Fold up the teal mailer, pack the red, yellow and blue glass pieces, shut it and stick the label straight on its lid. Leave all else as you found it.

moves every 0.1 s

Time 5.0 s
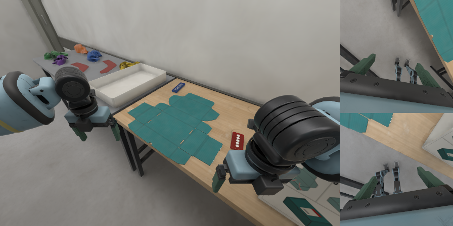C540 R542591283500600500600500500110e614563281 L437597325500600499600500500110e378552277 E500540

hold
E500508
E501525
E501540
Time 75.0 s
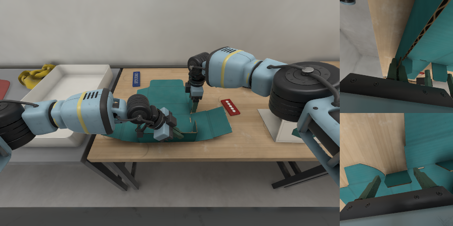C550 R527622366500600500501500400090e566547303 L510618318564576502498499600003e403564293 E500550

R500500501
R498500497
R496500493500499500500
R497501491e507491500
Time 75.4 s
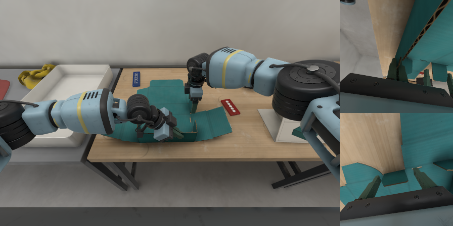C550 R526622364500600500502500400090e567546303 L510618318564576502498499600003e403564293 E500550

R499500491
R501496490
R502494488
R502492485
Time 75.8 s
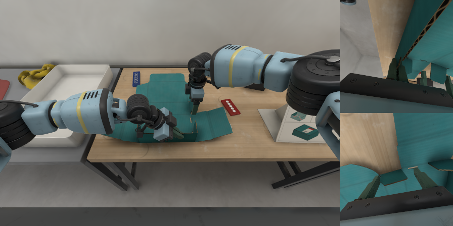C550 R527619360500600502501502400091e572541302 L510618317565576502499499600003e402564293 E500550

R501490483
R500490479
R500492477497499500493
R499495477
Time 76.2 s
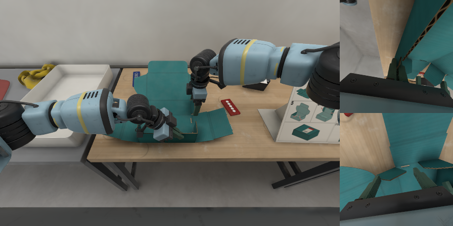C550 R527613353499600503502503400086e578535301 L510618317565576501499499600003e403564293 E500550

R499498478
R499502479497500499493
R499506478
R499510478497500500493
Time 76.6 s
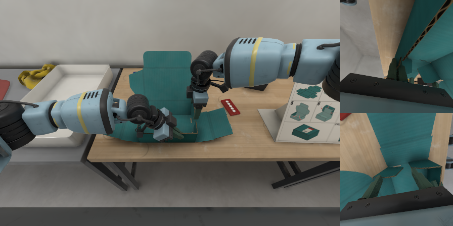C550 R526611345500600503502503400073e582532299 L510618317565576501499499600003e403564293 E500550

R500514479
R501516483496500500493
R501517488
R502515494496499499497
